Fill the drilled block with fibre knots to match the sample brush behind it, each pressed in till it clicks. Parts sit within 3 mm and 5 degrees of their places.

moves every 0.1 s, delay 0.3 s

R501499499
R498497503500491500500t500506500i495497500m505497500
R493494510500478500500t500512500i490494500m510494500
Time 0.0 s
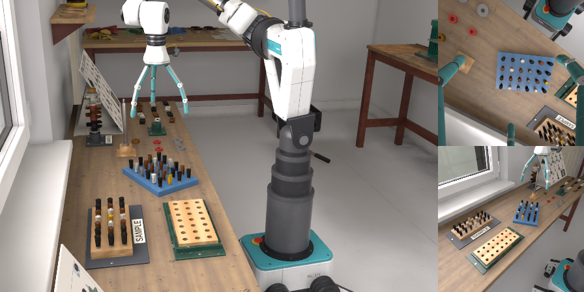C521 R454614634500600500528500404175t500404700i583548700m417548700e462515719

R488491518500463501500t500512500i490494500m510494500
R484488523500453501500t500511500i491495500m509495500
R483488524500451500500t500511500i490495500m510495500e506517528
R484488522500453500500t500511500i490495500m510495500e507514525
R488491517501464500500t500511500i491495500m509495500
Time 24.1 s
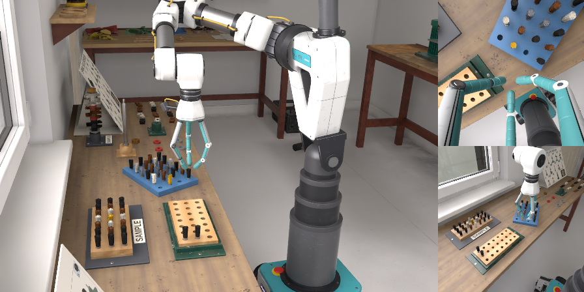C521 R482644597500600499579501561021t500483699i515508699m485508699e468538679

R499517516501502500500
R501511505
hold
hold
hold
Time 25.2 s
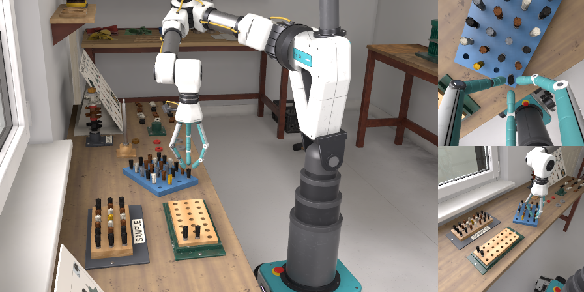C521 R481653611500600500582500558021t500483699i515508699m485508699e474546692

R501507499
hold
hold
hold
Rt500502500i499499500m501499500
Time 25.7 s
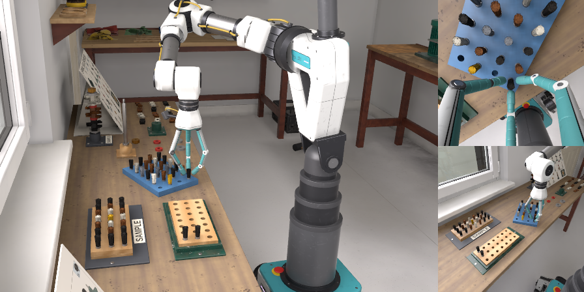C521 R480658611500600500582500558021t500483699i515508699m485508699e473548691

R501499499t500505500i497498500m503498500
hold
Rt500505500i497498500m503498500
Rt500504500i497498500m503498500
Ri497498500m503498500
Rt500501500i499500500m501500500
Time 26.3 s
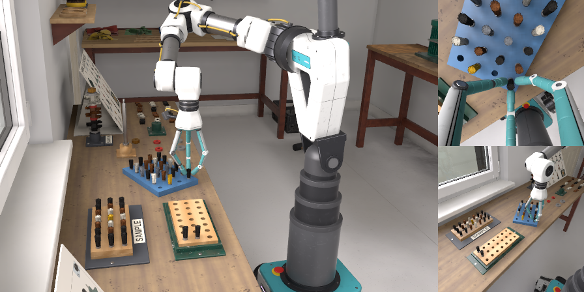C521 R480658611500600500582500558014t500488699i512507699m488507699e473548691

Rt500506497i493497497m507496497
Rt500511496i487493495m513493495
Rt500513495i483490493m517490493
R501498499i484490493
R501491499m516490493
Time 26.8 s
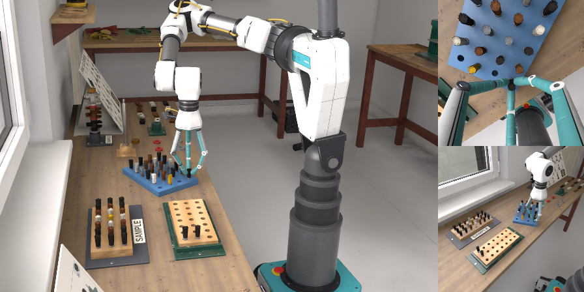C521 R480658611500600500582500558009t500491699i510506699m490506699e473548691

R501481499i484492493
R502466494500499500500
R504457487500498500500e503481497
R507462469500496500500e491478476
R511473452500495500500e479479453
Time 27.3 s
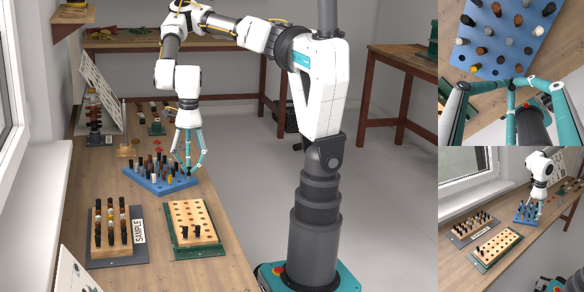C521 R480654610500600500582500558007t500492699i509505699m490506699e474546692

R514486439500495500500
R515495434500495500500
R514499433500495500500
R514499433500495500500e481499429
R515499433500495500500e487498428
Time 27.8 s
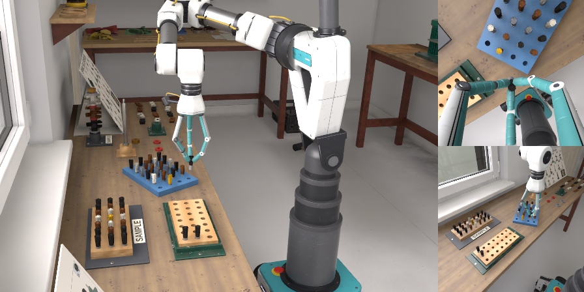C521 R484642594500600500578500562007t500492699i509505699m490506699e465538671

R515499433499495500500
R515498433499495500500
R516499434499495500500
R515499434499495500500
R514500434499495500500
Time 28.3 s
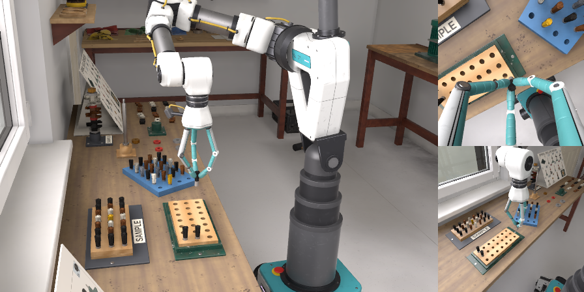C521 R489642565500600501573499568007t500492699i509505699m490506699e460538639

R514500434499495500500e511507439
R515503435499495500500t500511496m517491492e513510442
R513510442499495501500
R511517453499496501500
R507521470499497501500
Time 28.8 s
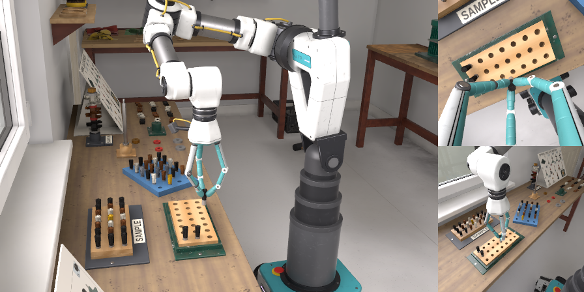C521 R495642537501600501568499574007t500492699i509505699m490506699e463541611

R504520485
R502512495
R501506499
hold
hold
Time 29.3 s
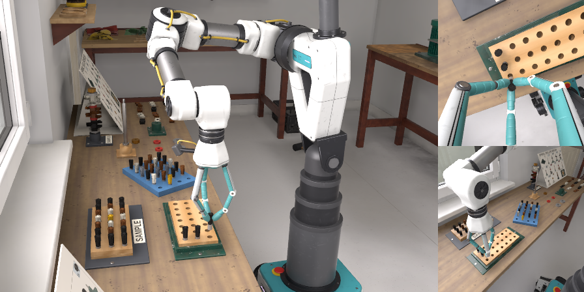C521 R499650522500600500564500577007t500492699i509505699m490506699e467548599

hold
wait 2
R501502500
R501505500
R501509501
R501510500
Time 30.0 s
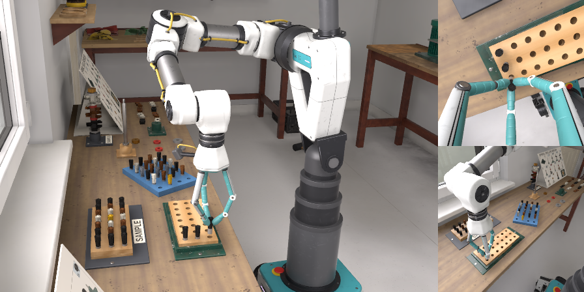C521 R499651521500600500564500577007t500492699i509505699m490506699e467548599

R501510500
R501509499
Ri483493493
hold
R501500500
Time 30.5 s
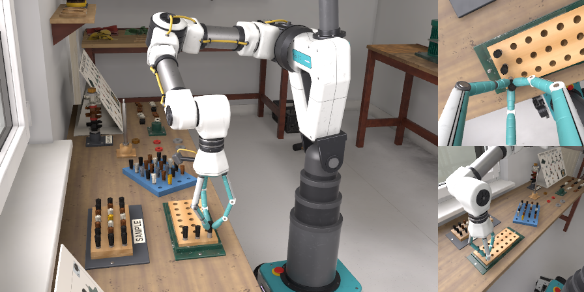C521 R499655522500600500564500577007t500492699i509505699m490506699e467550599

hold
hold
hold
hold
R501500500
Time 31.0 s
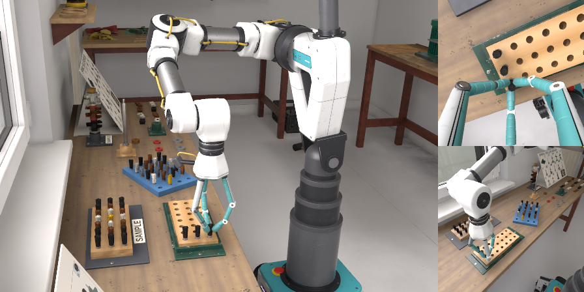C521 R499656522500600500564500577007t500492699i509506699m490506699e467551598

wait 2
Rt500505498i492496497m509495497
Rt500500501i500500501m500500501
Rt500499500i501501500m499500500
Rt500499500i501501500m499501500
Rt500498499i502501499m498501499
Rt500497500i502501500m498501500
Rt500497500i503502500m497502500
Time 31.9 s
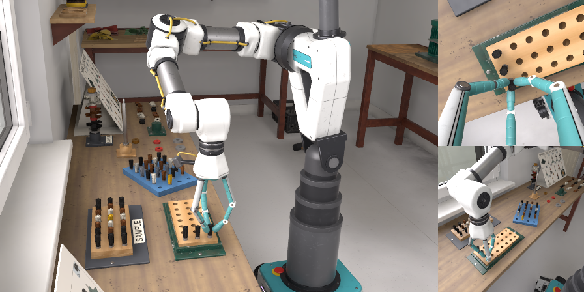C521 R499656522500600500564500577011t500490699i511507699m488506699e466551599

Rt500496500i502501500m498501500
Rt500496500i502501500m499501500
Rt500497501
R501494499t500498501i501500501
R501486499
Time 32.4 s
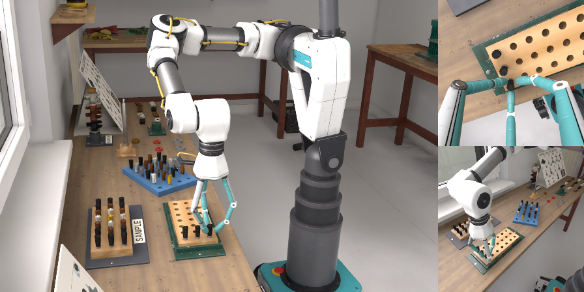C521 R499656522500600500564500577019t500485699i514508699m485508699e466551598

R498475504m499500501
R494467511
R486469525500502500500
R477480541
R470492553501503500500
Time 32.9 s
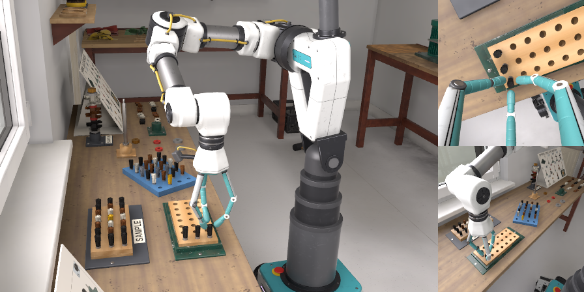C521 R498649523500600500564501577022t500483700i515508700m485509700e466547601

R466498559501503500500e485494563
R466499560501504499500e489494564
R466499561500504500500
R466499561500504500500
R466499560501503500500
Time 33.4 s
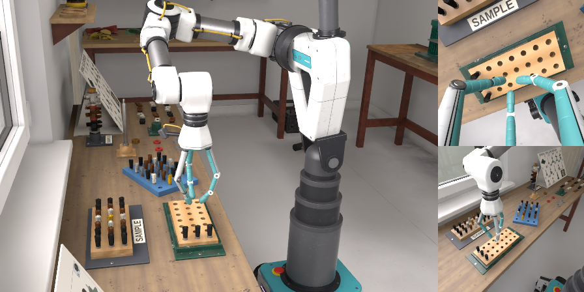C521 R485645544500600500567500574022t500483700i515508700m485509700e460542624

R466500559501503500500
R466499559501503500500
R466499560501504500500e511503565
R466499560501504500500e515502563
R465499560501504500500e518503560
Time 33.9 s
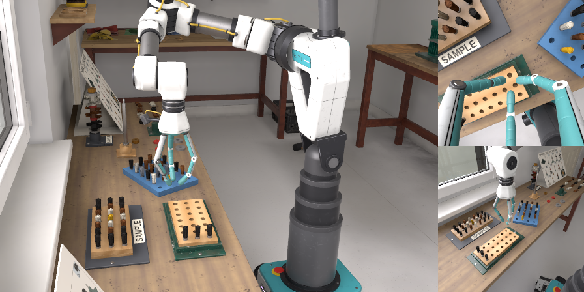C521 R470645570500600499571500570022t500483700i515508700m485509700e460542654

R466500560501503500500e521505559
R468504557501503500500
R471510550501503500500
R478515538
R487518523500502501500
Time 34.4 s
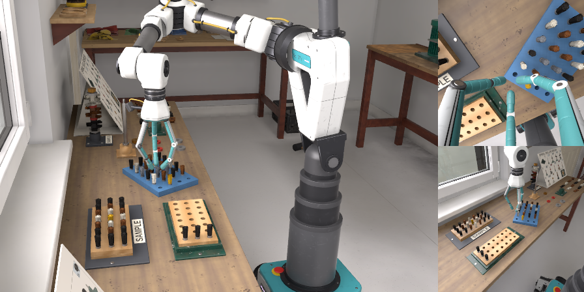C521 R455645596501600500575500567022t500483700i515508700m485509700e467544680

R495515510
R499509502
hold
hold
hold
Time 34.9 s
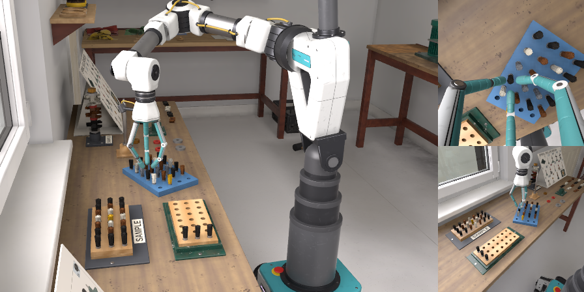C521 R449652607500600499576500564022t500483700i515508700m485509700e471548687

hold
hold
R501498499
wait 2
R502502499
R502506499
R502511499
R501512499
R501512499
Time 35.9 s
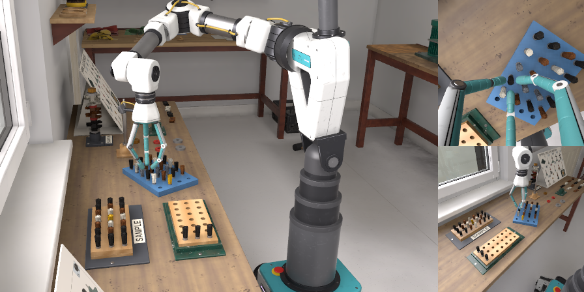C521 R449652606500600500576500564022t500483700i515508700m485509700e470548687

R501510499
hold
R501503500
hold
hold
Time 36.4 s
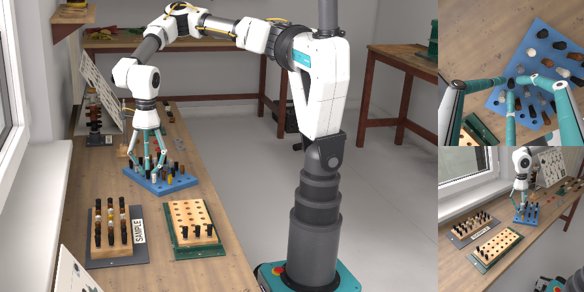C521 R449657606500600500576500565022t500483700i515508700m485509700e470551686

hold
R501498499t500503500i497498500m503499500
Rt500505500i495497500m505497500
Rt500505500m505497500
Rt500505500i495497500m505497500
Rt500504499i495497498m505497498
